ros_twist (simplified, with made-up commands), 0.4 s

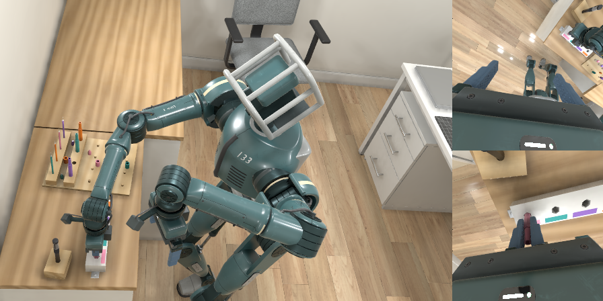R 534 20 81, 0 0 -100, -35 -94 0, 12. L 440 254 450, 0 0 -100, 0 -100 0, 110. Base. Camera 735 791 1428, -41 -55 -72, -89 42 19

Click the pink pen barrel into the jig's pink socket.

right_twist: {linear: {x: -0.002, y: 0.000, z: 0.000}, angular: {x: 0.00, y: -0.01, z: 0.00}}
right_gripper: {position: 0.030}
left_twist: {linear: {x: 0.000, y: 0.000, z: 0.000}, angular: {x: 0.00, y: 0.00, z: 0.00}}
left_gripper: {position: 0.110}
cmd_vel: {linear: {x: 0.000, y: 0.000}, angular: {z: 0.000}}
